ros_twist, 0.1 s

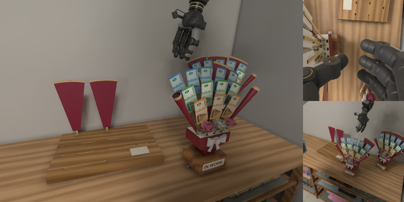R 779 -267 449, -3 23 -97, 98 -19 -7, 17, tips 0 -21 176, 30 20 178, 0 19 178, -30 19 178. Base. Camera 188 232 490, 82 -47 -33, -49 -87 3

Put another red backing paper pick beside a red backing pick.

twist: {linear: {x: 0.119, y: 0.202, z: -0.036}, angular: {x: -0.26, y: -0.05, z: -0.03}}
gripper: {position: 0.018}
thumb: {thumb_x: 0.000, thumb_y: 0.000, thumb_z: 0.000}
index: {index_x: 0.000, index_y: 0.000, index_z: 0.000}
middle: {middle_x: 0.000, middle_y: 0.000, middle_z: 0.000}
ring: {ring_x: 0.000, ring_y: 0.000, ring_z: 0.000}
cmd_vel: {linear: {x: 0.000, y: 0.000}, angular: {z: 0.00}}
